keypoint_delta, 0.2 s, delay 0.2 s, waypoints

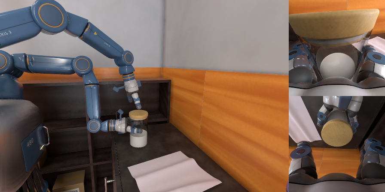R -46 188 715, 23 97 6, -27 0 96, 115, tips 0 -72 116, 15 70 117, -15 70 117. L -36 320 718, 99 5 13, 13 0 -99, 113, tips 0 68 116, 15 -67 117, -15 -67 117. Camera 429, 0 22 98, 100 0 0

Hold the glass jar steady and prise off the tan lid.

R506515500498500500498500500i500497500m500497500 L500503500499502508501502492t500495500i500505500m500505500
